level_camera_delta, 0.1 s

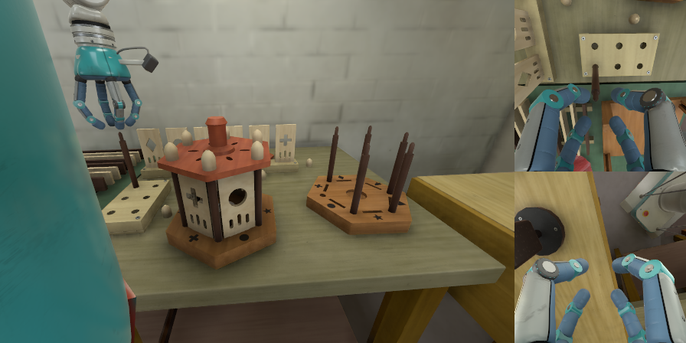R 430 19 -114, 0 100 -1, -58 1 82, 39, tips 0 -26 123, 26 0 123, 0 26 123, -26 0 123. L -285 74 408, -4 100 -4, 75 0 -66, 36, tips 0 25 123, 25 0 123, 0 -25 123, -25 0 123. Base. Head 52 24. Camera 254, -1 42 91, 100 2 0

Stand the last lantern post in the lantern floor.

R500500500500500500499t500500500i499500500m500500500r500500500 L498502501500500500501t500500500i500500500m500500500r500500500 B500500500
